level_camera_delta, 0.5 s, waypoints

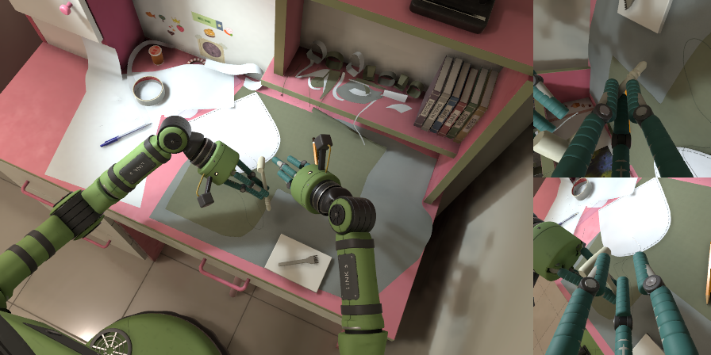R 37 893 421, -48 55 68, 82 0 58, 29. L -10 967 392, 78 52 -34, -62 67 -40, 11. Camera 1072, 0 92 40, 100 0 0

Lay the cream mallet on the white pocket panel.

R516486480499500499500 L496502518475477502489
